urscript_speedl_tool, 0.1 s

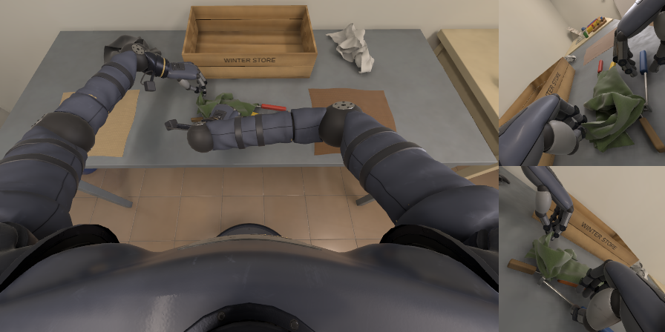R -86 557 406, 7 96 26, 25 -27 93, 20, tips 15 30 124, 21 65 125, 4 65 125, -13 65 122, -28 67 109. L -182 552 545, 25 97 7, -93 26 -26, 0, tips 15 -54 118, 23 -57 125, 4 -48 122, -12 -50 122, -28 -52 110. Base. Head 0 66. Camera 596, 0 91 41, 100 0 0

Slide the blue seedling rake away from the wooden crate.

speedl(in_tool([0.069, 0.003, 0.011, -0.07, -0.03, -0.01]), a=5) # right
rq_move(255) # right
set_thumb([0.009, 0.090, -0.037]) # right
set_index([0.000, -0.050, -0.014]) # right
set_middle([0.000, -0.029, -0.010]) # right
set_ring([0.000, 0.000, 0.000]) # right
set_little([0.000, 0.000, 0.000]) # right
speedl(in_tool([-0.001, 0.004, 0.005, 0.00, 0.01, 0.03]), a=5) # left
rq_move(255) # left
set_thumb([0.000, 0.000, 0.000]) # left
set_index([0.000, 0.000, 0.000]) # left
set_middle([0.000, 0.000, 0.000]) # left
set_ring([0.000, 0.000, 0.000]) # left
set_little([0.000, 0.000, 0.000]) # left
set_base([0.000, 0.000, 0.00])
set_head([0.00, 0.00])
